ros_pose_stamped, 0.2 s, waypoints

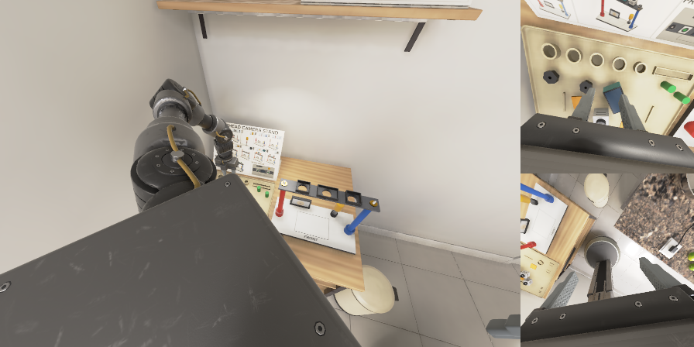R 351 -160 536, 0 0 -100, 0 -100 0, 110. L 282 685 116, 0 -1 -100, 65 -76 0, 44. Base. Head 58 49. Camera 92 66 833, 35 56 -75, 85 -53 0
right_pose: {position: {x: 0.3512, y: -0.1601, z: 0.5360}, orientation: {x: -1.000, y: 0.000, z: 0.000, w: 0.001}}
right_gripper: {position: 0.1100}
left_pose: {position: {x: 0.2817, y: 0.6852, z: 0.1164}, orientation: {x: 0.939, y: 0.345, z: -0.003, w: 0.002}}
left_gripper: {position: 0.0438}
base: {forward: 0.0000, left: 0.0000, turn_left: 0.000}
head: {pan: 1.008, tilt: 0.848}

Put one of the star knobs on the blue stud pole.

right_pose: {position: {x: 0.3517, y: -0.1598, z: 0.5360}, orientation: {x: -1.000, y: 0.000, z: 0.000, w: 0.001}}
left_pose: {position: {x: 0.2404, y: 0.6984, z: 0.0891}, orientation: {x: 0.914, y: 0.405, z: 0.001, w: 0.000}}
base: {forward: 0.0000, left: 0.0001, turn_left: 0.001}
head: {pan: 1.006, tilt: 0.849}
